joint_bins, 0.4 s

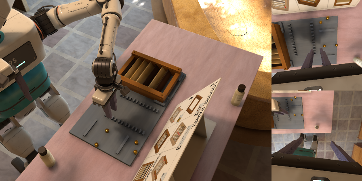R joints 151 29 -112 95 -38 99 -120, 349 -130 332, 0 0 -100, 0 -100 0, 128. L joints 118 33 -115 96 113 -80 69, 472 158 103, 0 0 -100, 22 -98 0, 29. Torso joints 240. Base. Camera 957 -227 1023, -41 45 -79, 77 64 -3

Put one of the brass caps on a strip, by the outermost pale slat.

128 128 128 128 128 128 128 255 111 104 128 119 120 143 144 57 128 128 128 128
